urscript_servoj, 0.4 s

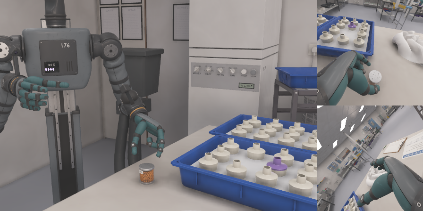R joints 0 14 -19 143 7 -48 96, 425 -19 1042, 47 88 -5, 88 -47 2, 96, tips 15 -12 123, 21 106 124, 4 106 125, -13 107 122, -28 104 102. L joints -17 17 1 133 -6 -64 85, 421 232 831, 59 -37 -72, -53 -85 0, 41, tips 15 -8 125, 15 -85 126, 7 -44 74, -10 -40 66, -22 -39 60. Torso joints 687. Camera 1330 -11 1200, -93 29 -23, 30 95 -1
servoj([-0.0015, 0.2489, -0.3363, 2.4890, 0.1265, -0.8387, 1.6769]) # right
rq_move(0) # right
set_thumb([0.015, -0.012, 0.123]) # right
set_index([0.021, 0.106, 0.124]) # right
set_middle([0.004, 0.106, 0.125]) # right
set_ring([-0.013, 0.107, 0.122]) # right
set_little([-0.028, 0.104, 0.102]) # right
servoj([-0.2966, 0.2943, 0.0151, 2.3154, -0.1103, -1.1254, 1.4914]) # left
rq_move(147) # left
set_thumb([0.015, -0.008, 0.125]) # left
set_index([0.015, -0.085, 0.126]) # left
set_middle([0.007, -0.044, 0.074]) # left
set_ring([-0.010, -0.040, 0.066]) # left
set_little([-0.022, -0.039, 0.060]) # left
set_torso([0.687])

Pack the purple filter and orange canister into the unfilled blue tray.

servoj([-0.2693, 0.2511, -0.0189, 2.1567, -0.1660, -0.9916, 1.5036]) # left
rq_move(156) # left
set_thumb([0.016, -0.009, 0.125]) # left
set_index([0.015, -0.087, 0.126]) # left
set_middle([0.006, -0.044, 0.074]) # left
set_ring([-0.010, -0.040, 0.067]) # left
set_little([-0.021, -0.039, 0.059]) # left
